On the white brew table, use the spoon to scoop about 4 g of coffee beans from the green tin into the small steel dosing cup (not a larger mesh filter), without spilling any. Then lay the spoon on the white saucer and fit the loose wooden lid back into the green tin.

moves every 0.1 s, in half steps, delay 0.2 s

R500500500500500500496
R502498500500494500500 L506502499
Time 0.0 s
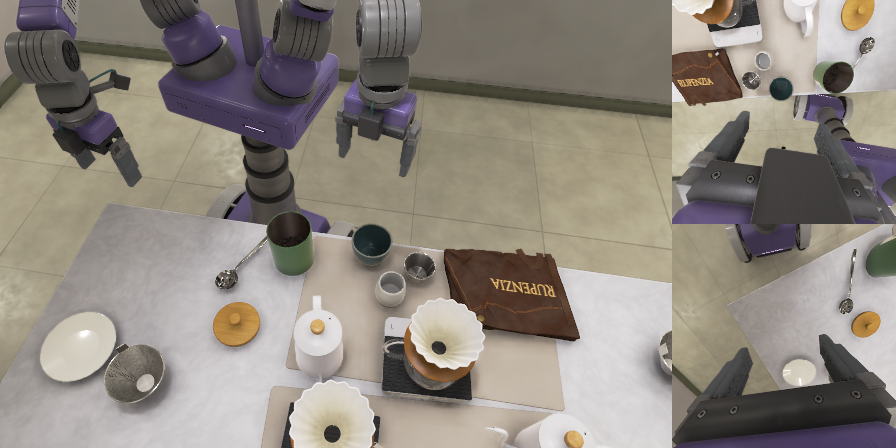C554 R398656389499600500591500459094e392581462 L514640380500600500408500540094e506570454

R508496499502486500486 L516504498
R517498496504470502500 L535510495
R525504492506454505485 L557518493
R531512491506444505500 L573524491
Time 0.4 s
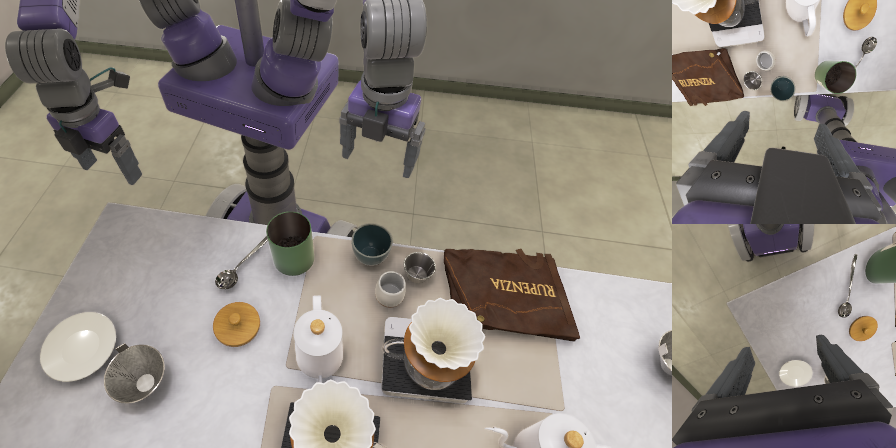C554 R399656388499600501595502470080e393582461 L518641380500600500408500540094e507570453

R533520491505440507493 L581524490
R533526491505438507500 L583524490
R533530489503436506494 L585526492
R533532489501436508500 L585526490
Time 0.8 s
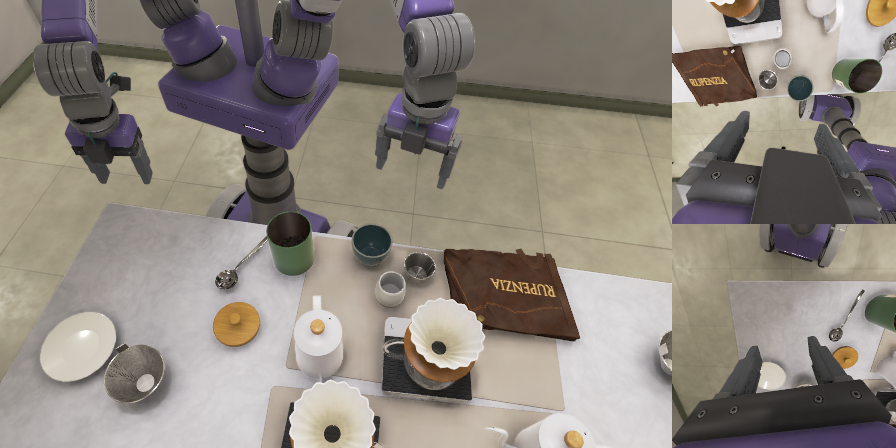C554 R406660387493600504599506514065e396585456 L534646378500600500408500540094e510574447

R533532489501438508493 L585526490
R535532489501438508500 L585526490
R535536487501438508494 L583526490
R533538487499438508500 L583524490
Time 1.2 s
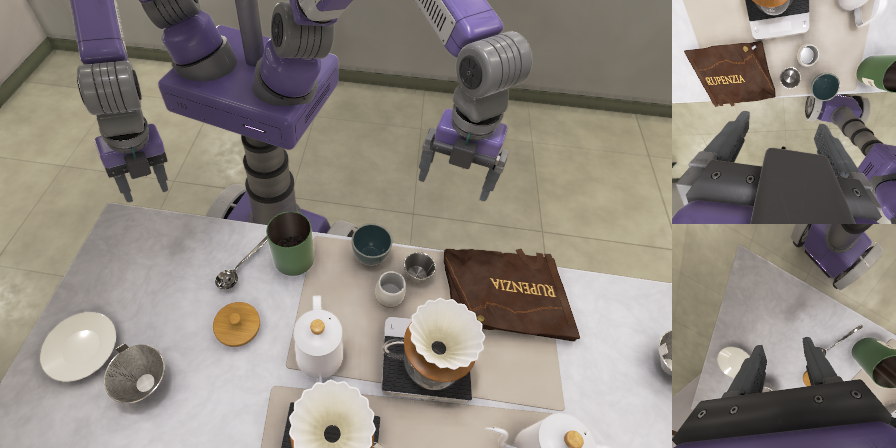C554 R413667384486599500581511557052e400589453 L553651376500600500408500540094e515581439

R533538487497438508494 L585524492
R533538487497438508500 L585526490
R535540487495438508495 L583526490
R531536487495444508500 L573524491
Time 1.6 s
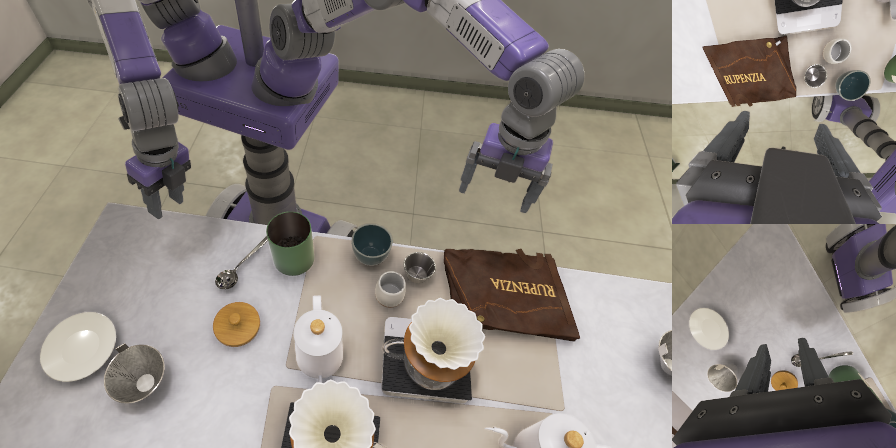C554 R421675381482598492546516587040e403592451 L571657374500600500408500540094e524593431

R527530489495454506500 L559518492
R523526490496460504500 L547512494
R523528490496458504497 L534510497
R529534489494450503500 L518506500
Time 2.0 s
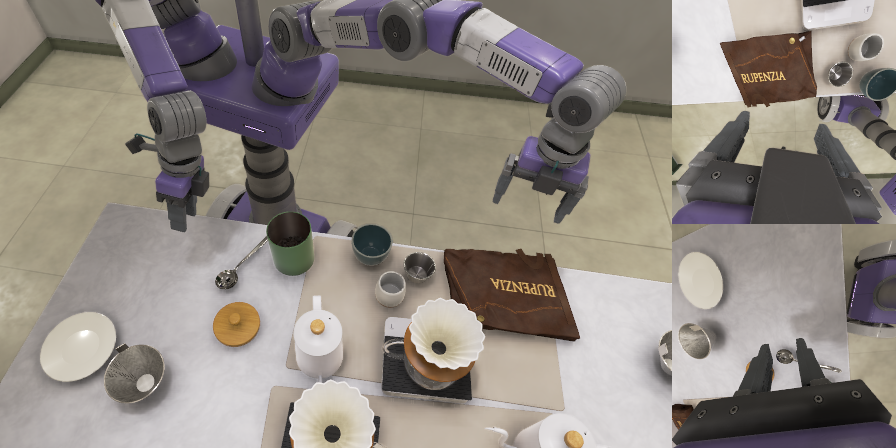C554 R427682379482597482510520597035e405593450 L584661372500600500408500540094e532612425

R529536489494452503500
R517520494498472502500
hold
hold
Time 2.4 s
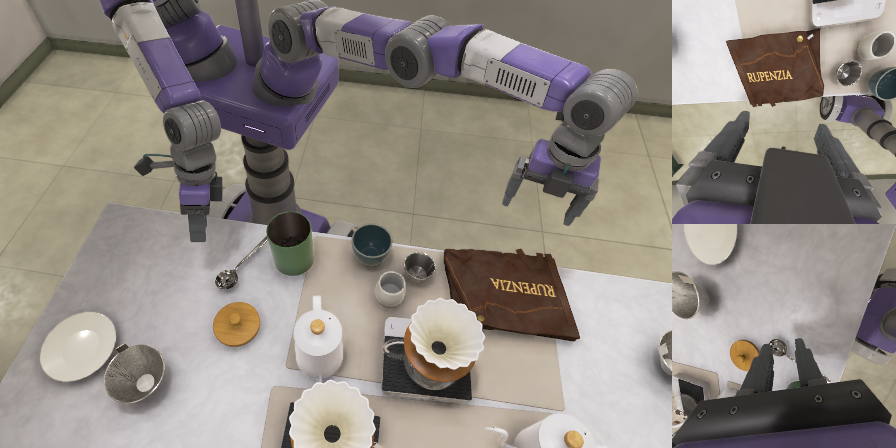C554 R432688377486596474480523595032e406596448 L586662372500600500408500540094e535618424

L500500498
hold
hold
R504490500500494500500
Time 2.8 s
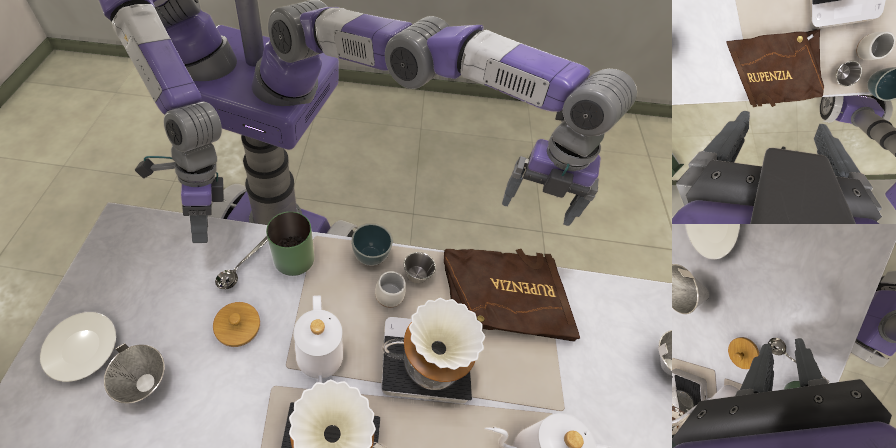C554 R432688377487596474480523595032e405596448 L586662372500600500408500540094e535619424

R510482499504486498500
R520490496508472497500
R529510495515458495500
R535528493518450496500
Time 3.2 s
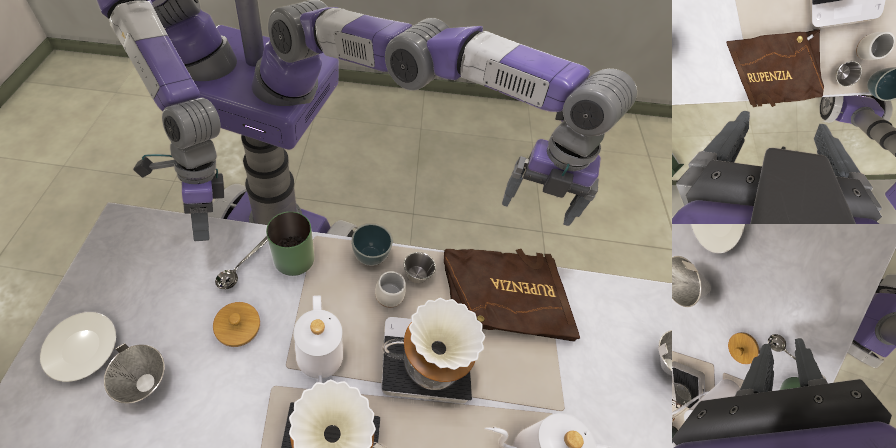C554 R434686377490597476470520593032e404596448 L586661372500600500408500540094e535620424

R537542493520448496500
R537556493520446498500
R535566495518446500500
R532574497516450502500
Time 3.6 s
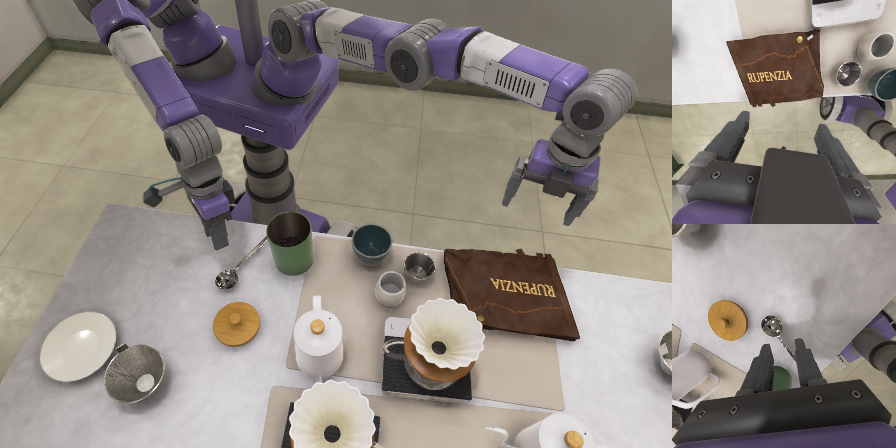C554 R442694375499599488437509578032e403609440 L586661372500600500408500540094e535620424

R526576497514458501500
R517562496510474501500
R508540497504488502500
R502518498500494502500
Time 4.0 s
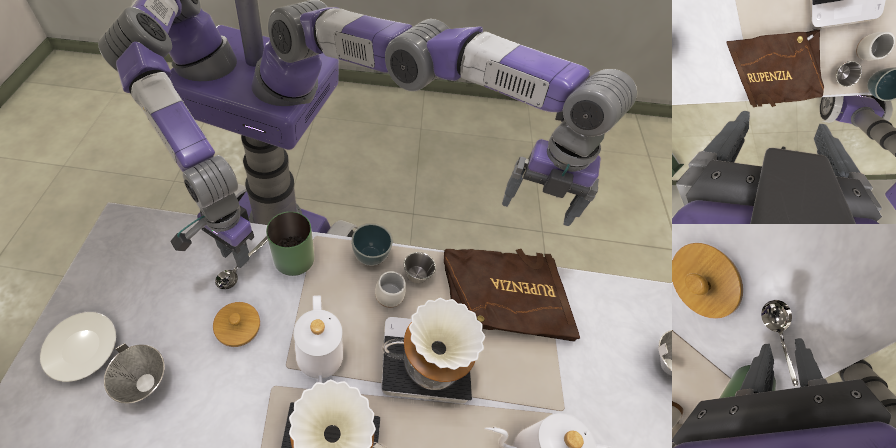C554 R447709374500600500417501556032e410626435 L586662372500600500408500540094e535620424

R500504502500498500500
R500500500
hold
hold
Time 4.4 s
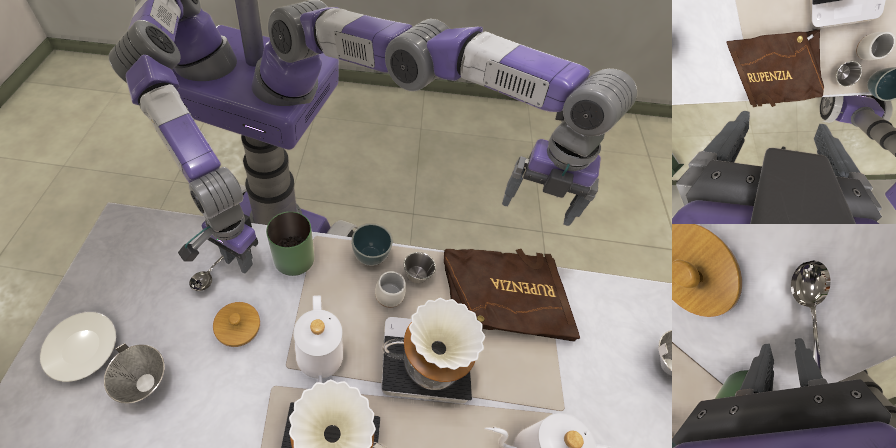C554 R448711374500600500416500554032e411628435 L586661372500600500408500540094e535620424

hold
R496486502493500505500 L501496508
R491474505485500511500 L502492522
R489466507474500516500 L502484544
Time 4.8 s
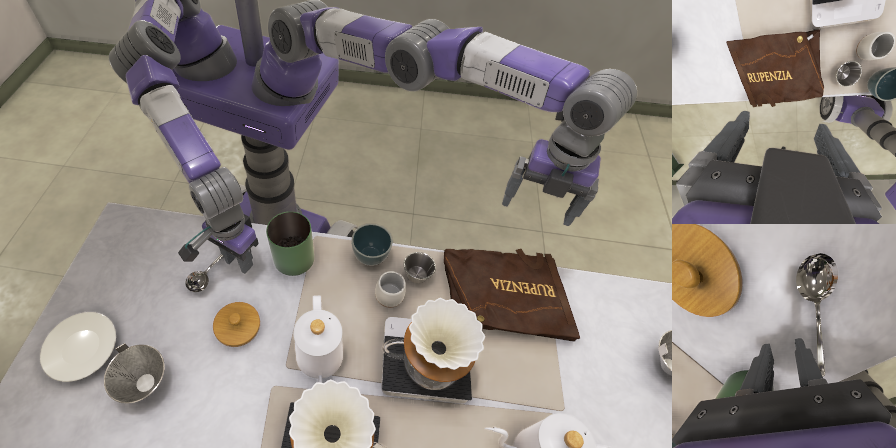C554 R447711374498600498416500554032e411626435 L587662373500600500408500540094e535618425

R483466510468500521500 L502480564
R481468512464500523500 L503478577
R483472512463500525500 L502476583
R483478510463500525500 L502474585
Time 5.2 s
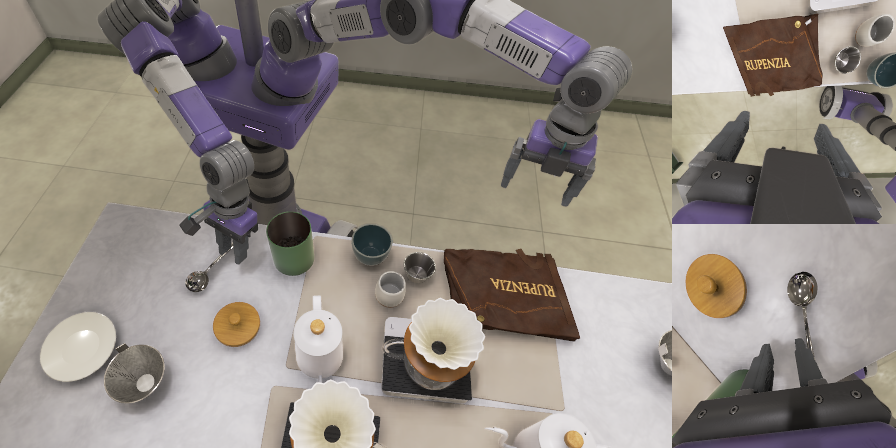C554 R445704376487597480416500554032e411614439 L587658383500600500408500540094e532602431

R483484510463500525500 L504476583
R483496512463500525500 L503478577
R483506512463500525500 L503480569
R483524512463500525500e585518530 L501484548
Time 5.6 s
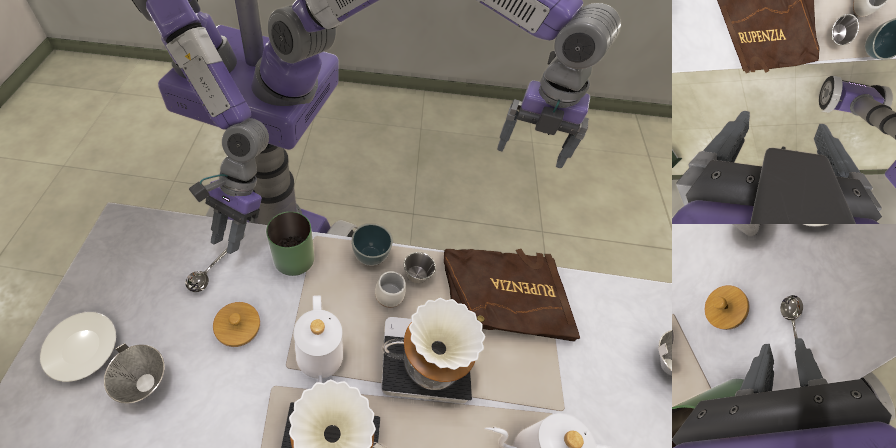C554 R441700378471584454416500554032e421601447 L588653400500600500408500540094e528587443

R485536513464500523500e586542522 L501490530
R489536509470500517500
R493526505479500512500 L500500504
R496514504489500505500
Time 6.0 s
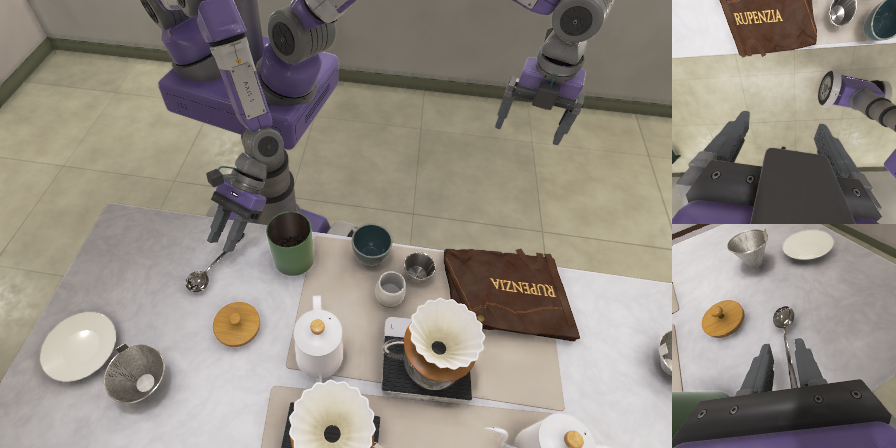C554 R438706381458562433415500553032e443606455 L588650410500600500408500540094e525582450

R498506502496500502500
hold
hold
R500500500500500500496
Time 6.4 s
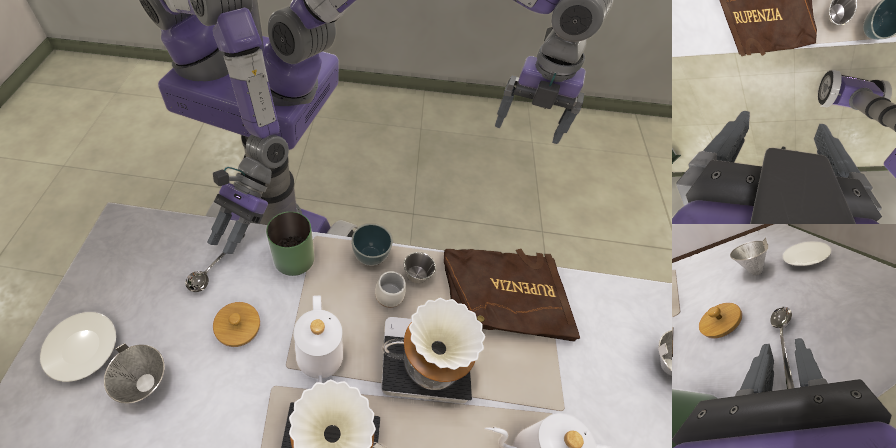C554 R437708382457557430415500553032e446610455 L588650410500600500408500540094e525582450

R502504502
R502508502
R502512502
R502512504500502500500
R502512504
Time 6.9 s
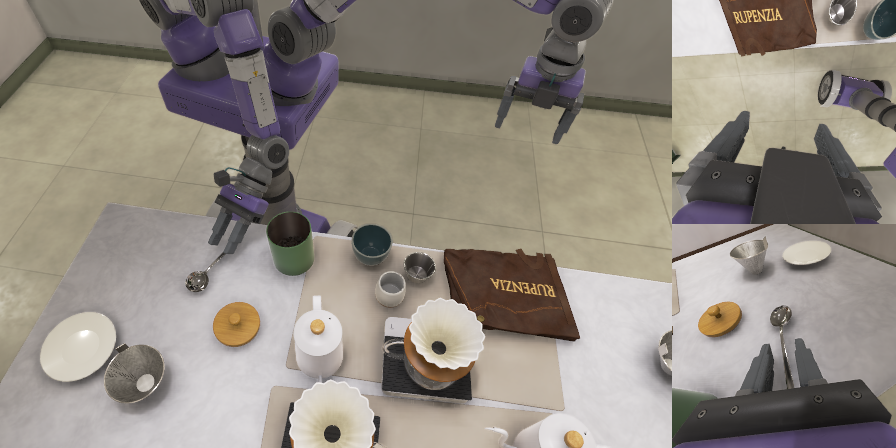C554 R437710382457557430415500553028e446611455 L588650410500600500408500540094e525582450

R504510504
R504510504
R502510502
R500510500
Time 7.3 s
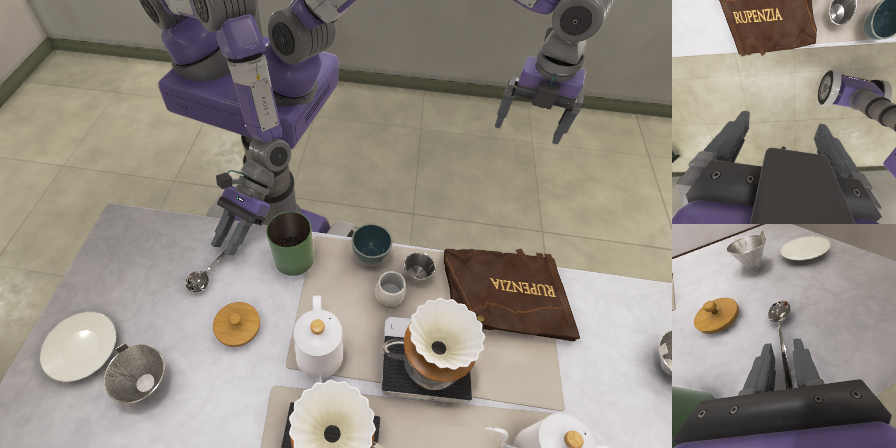C554 R438712383456557431416500554028e447613455 L588650410500600500408500540094e525582450

R500510500
R500510500
R500510500
R500512500
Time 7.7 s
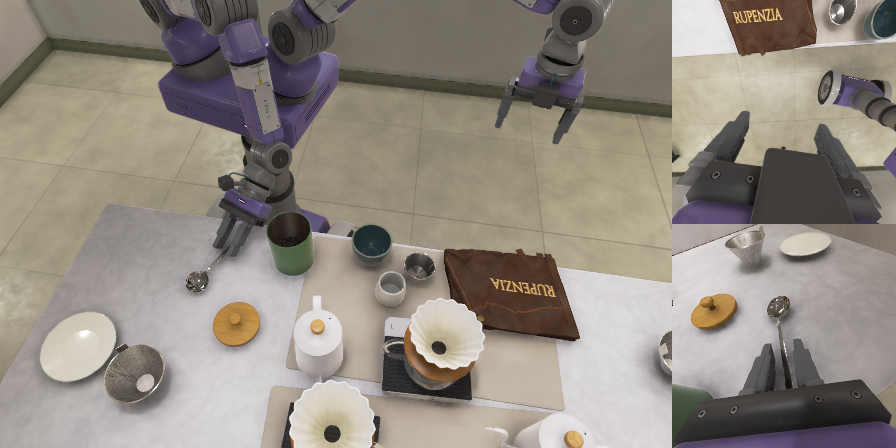C554 R438714383456557431416500554028e448614455 L588650410500600500408500540094e525582450

R500500500
hold
hold
hold
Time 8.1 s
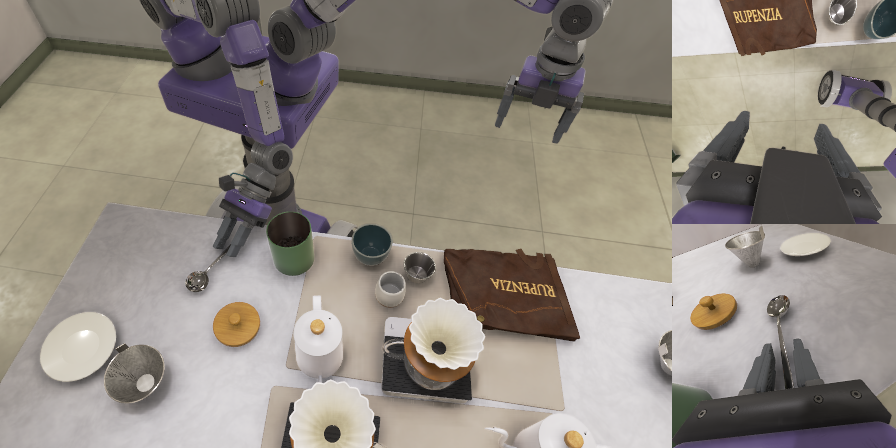C554 R438714383456557430416500554028e448614455 L588650410500600500408500540094e525582450

hold
hold
R500500498500500500472
hold
hold
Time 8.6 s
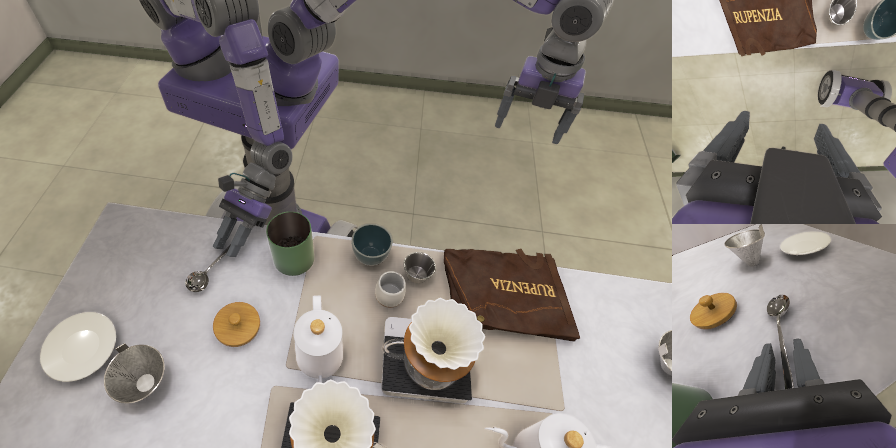C554 R438714383456557431416500554028e448614455 L588650410500600500408500540094e525582450

hold
hold
hold
hold
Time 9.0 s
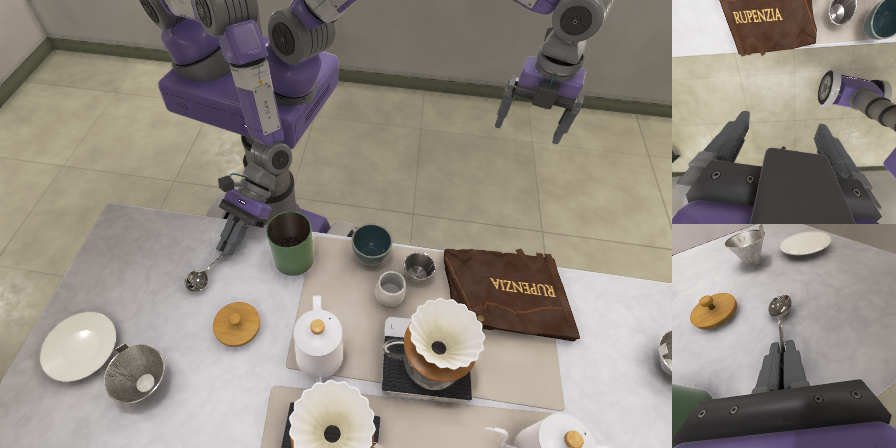C554 R438714383456557430416500554008e448614454 L588650410500600500408500540094e525582450

hold
R504488502502500498500
R512472503505502494500
R522446504509504491500
R531426507511504487500
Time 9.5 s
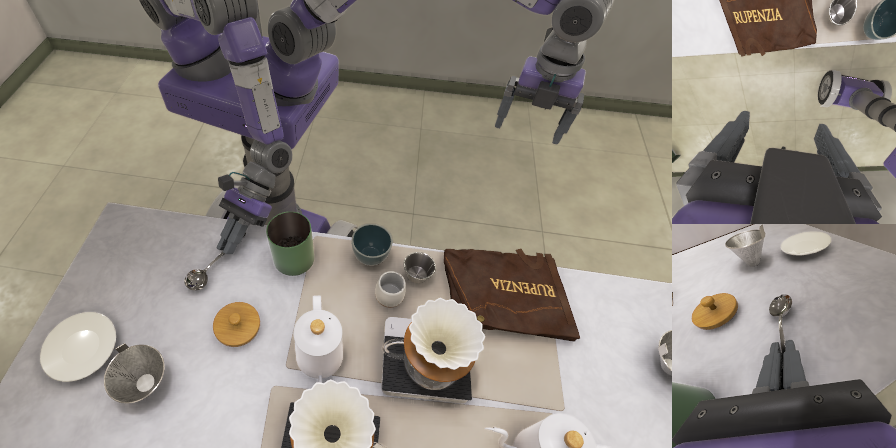C554 R439711383457559431416501554003e447611455 L588650410500600500408500540094e525582450

R541416510514504483500
R549418513516504481500
R555420511518506478500
R561424512520508476500
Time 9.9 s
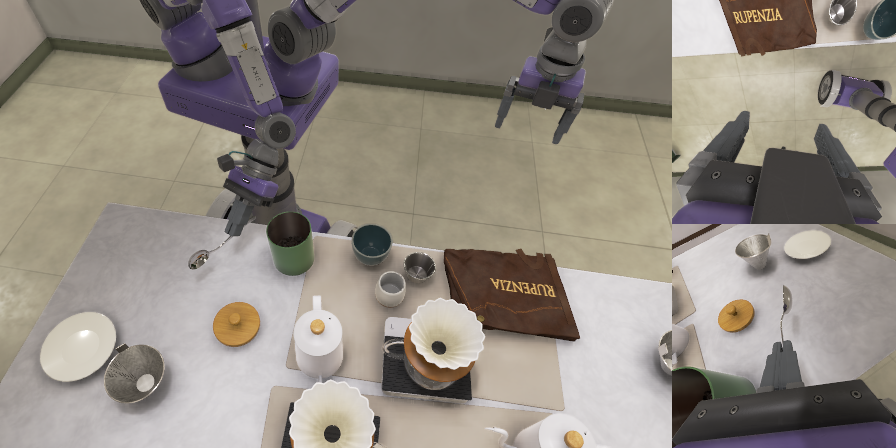C554 R448695386462570439418505557002e438597458 L588650410500600500408500540094e525582450

R569428515521508472500
R573430517521508470500
R575432517521508468500
R577434517523508468500
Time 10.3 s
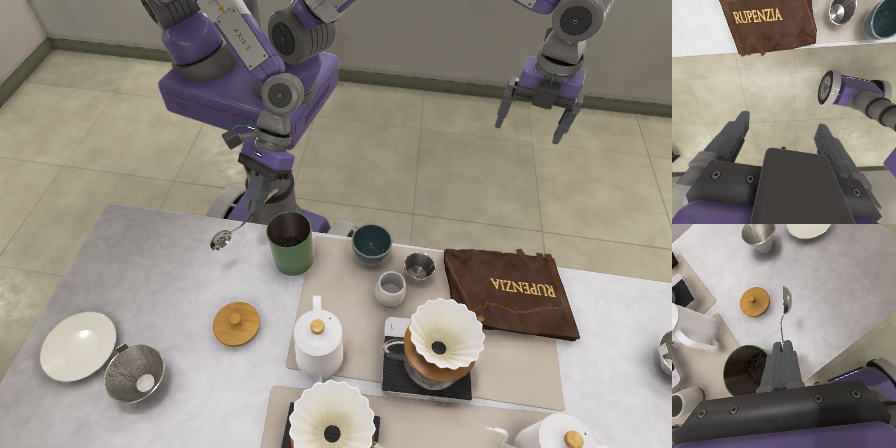C554 R462679389475584453423512563002e429590459 L588650410500600500408500540094e525582450

R583444516523508466500
R585456518521508466500
R567474514517506471500
R545488510512504479500
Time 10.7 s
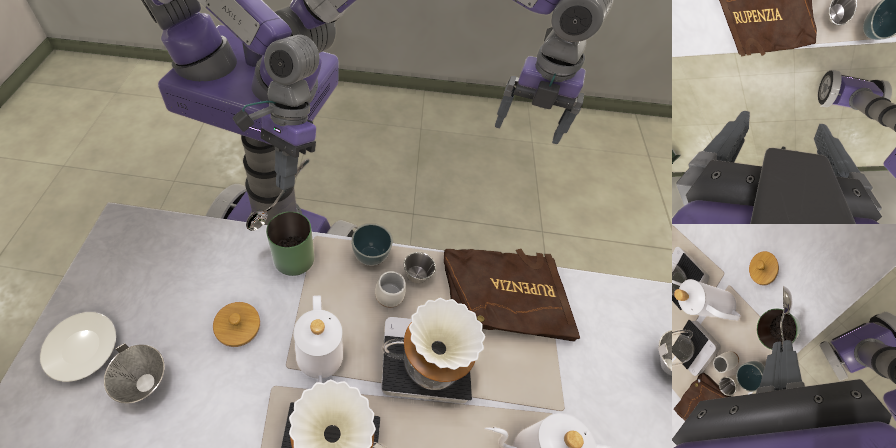C554 R479666392495595469431519570002e426591457 L588650410500600500408500540094e525582450

R522498504
hold
hold
hold
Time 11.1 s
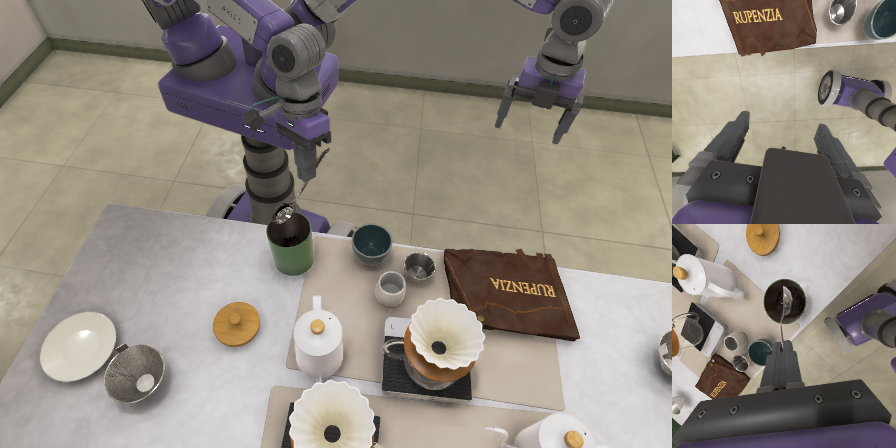C554 R485665394503597474435521573002e426593455 L588650410500600500408500540094e525582450

R484500494495496506500
R465502491489492511500
R441516484480486520500
R424532479473480526500
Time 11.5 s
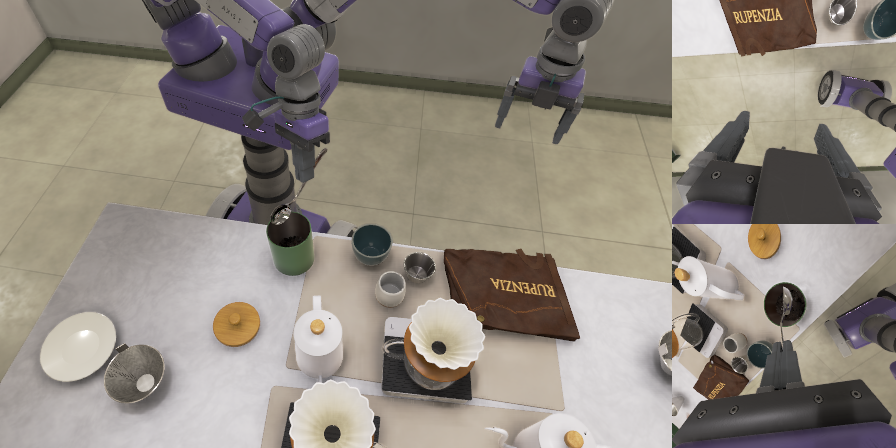C554 R482665393500596471432521570002e425591456 L588650410500600500408500540094e525582450

R420550478471478527500
R424562479471480525500
R428570479472482523500
R430572477470482521500
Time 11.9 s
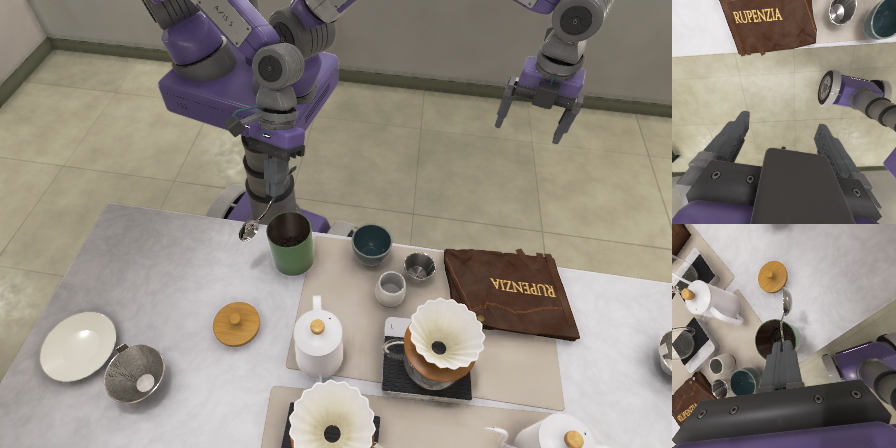C554 R466675388489587451418520554002e423587460 L588650410500600500408500540094e525582450

R434572480470482519500e545514508
R437574482472482517500
R441574482474484516500
R443572483474484516500
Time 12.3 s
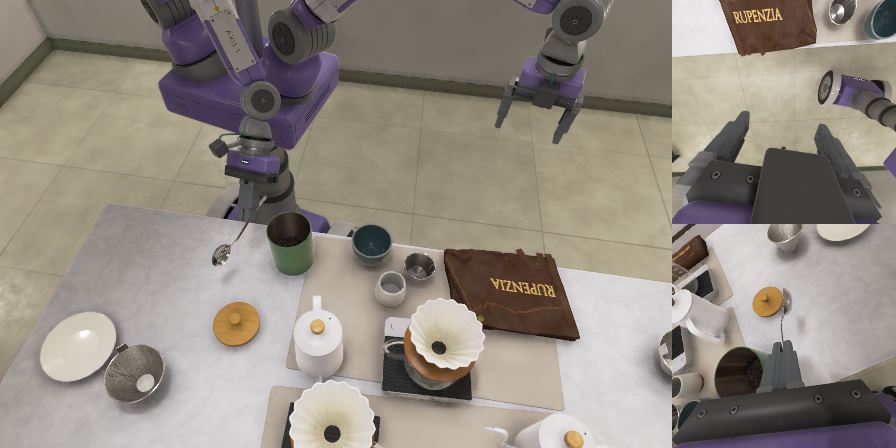C554 R451691384485572433409517538002e432590461 L588650410500600500408500540094e525582450

R451568483475486514500
R459566486477486508500
R477552492485490505500
R492536497
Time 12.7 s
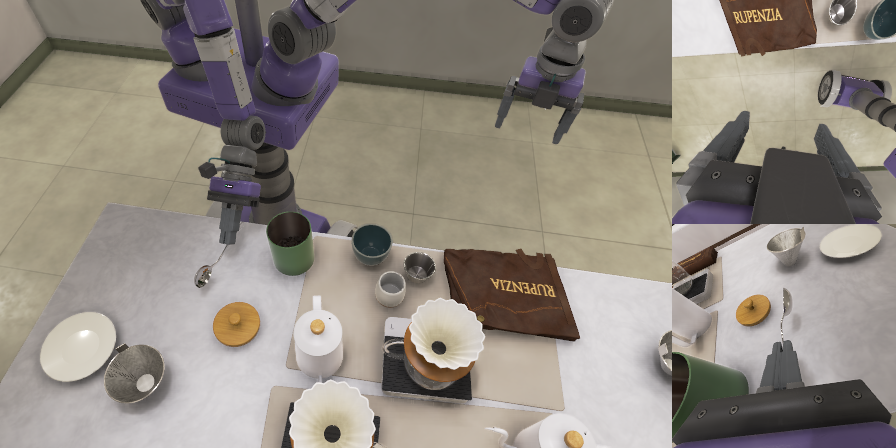C554 R440706381487558420404514526002e435602452 L588650410500600500408500540094e525582450

R502522500
R500516500
hold
R500504500
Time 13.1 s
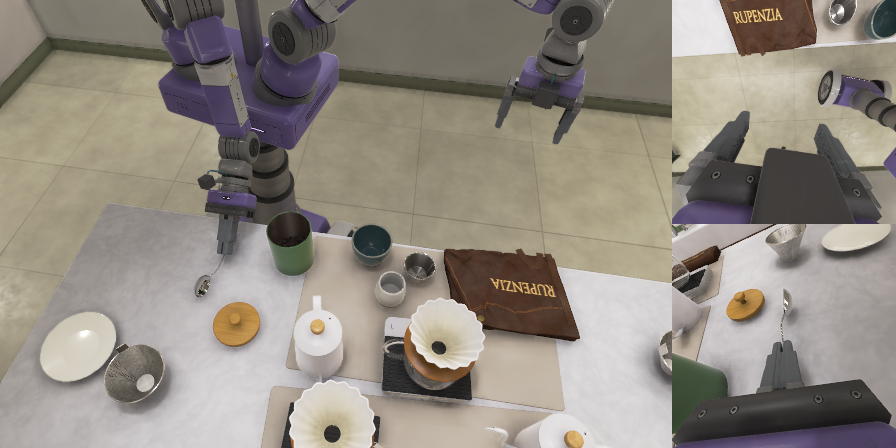C554 R439712381488556418404514524002e435608449 L588650410500600500408500540094e525582450

R500502500
hold
R500502500500500500534
hold
hold
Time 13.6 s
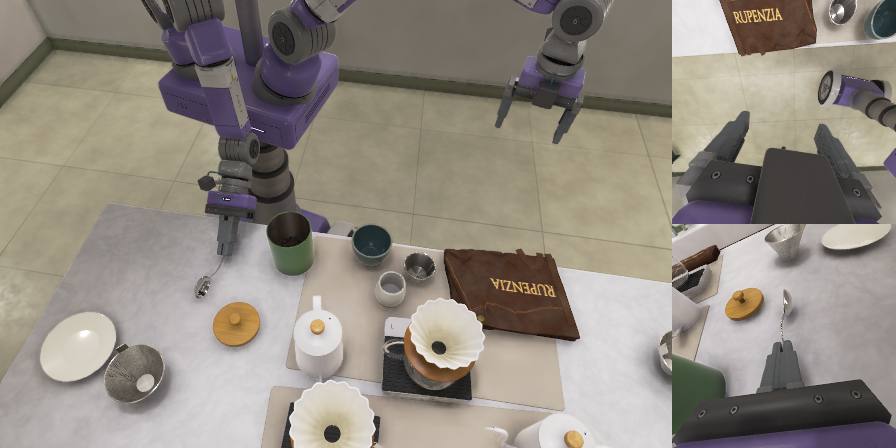C554 R439713380488556418404514524002e435608449 L588650410500600500408500540094e525582450

hold
hold
hold
hold
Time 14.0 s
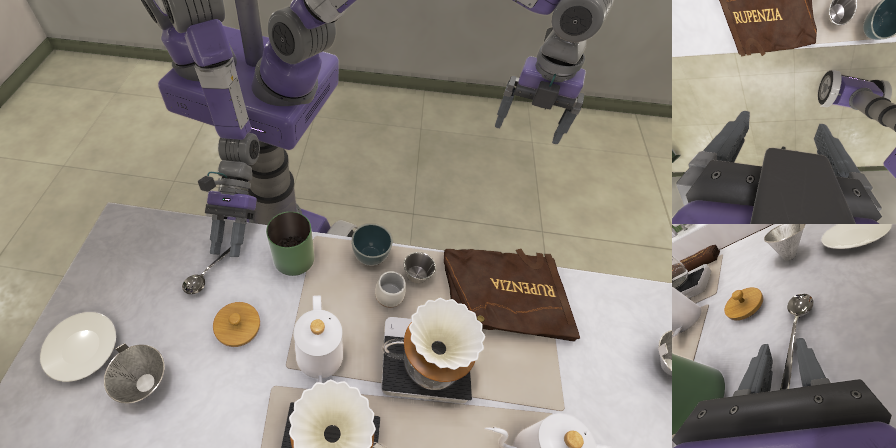C554 R439713380488556418404514524036e435609449 L588650410500600500408500540094e525582450

hold
R498500498502504504500
R496500498505510509497
R496500498507516515500
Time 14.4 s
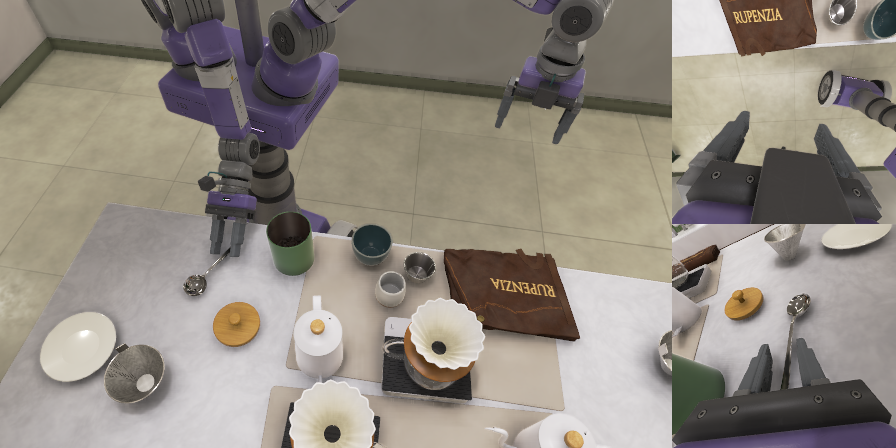C554 R439713380487556418404513524036e435609449 L588650410500600500408500540094e525582450

R496498498508520517500
R496500498508522519500
R496500498508522519500
R494500497508522519494
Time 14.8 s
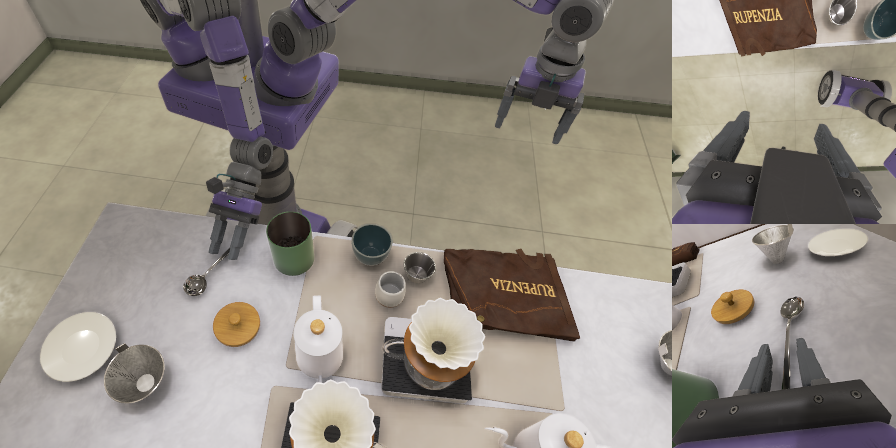C554 R438713380472558424407502536033e441610452 L588650410500600500408500540094e525582450

R496500500510522519493
R496502500509520515500
R498502500507514511500e506520497
hold
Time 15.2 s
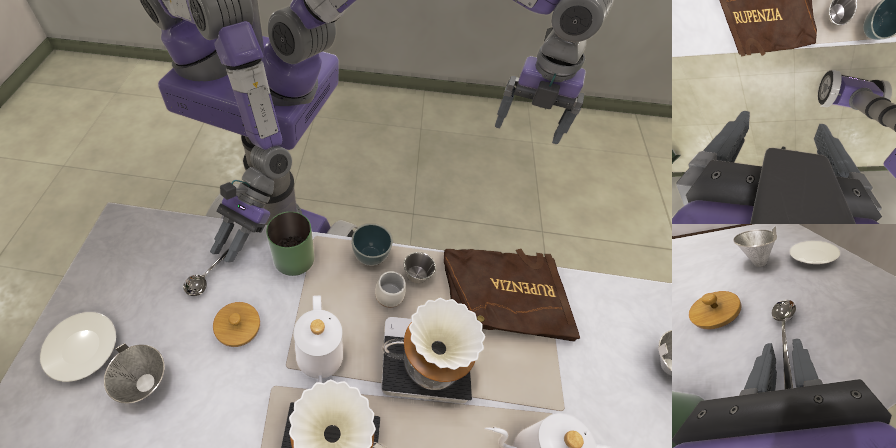C554 R437713379450557434415486551026e446616452 L588650410500600500408500540094e525582450

R500500502500502502500
R498500502
hold
R500500498500500500495
